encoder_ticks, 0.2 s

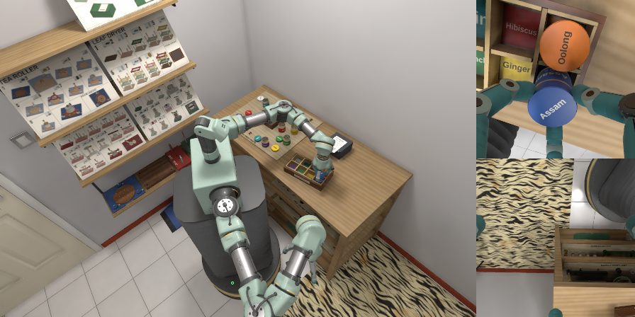R joints 90 85 -67 132 -126 136 88, 298 -400 259, 0 0 -100, 0 100 0, 142, tips 0 -82 147, 71 41 147, -71 41 147. L joints 86 19 -96 86 -124 99 31, 534 63 92, 0 0 -100, 99 -10 0, 41, tips 0 26 145, 27 -15 146, -25 -16 146. Torso joints 351. Base. Camera 134 -742 1306, -1 65 -76, 98 -16 -14
3077,3015,1283,3545,620,3601,3045,142,0,-82,147,71,41,147,-71,41,147,3026,2263,959,3022,635,3178,2397,41,0,26,145,27,-15,146,-25,-16,146,351,0,0,2048

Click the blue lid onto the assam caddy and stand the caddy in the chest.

3077,3015,1283,3545,620,3601,3045,142,0,-82,147,71,41,147,-71,41,147,3001,2261,953,3014,622,3157,2404,26,0,2,133,-5,3,128,6,3,127,351,0,0,2048
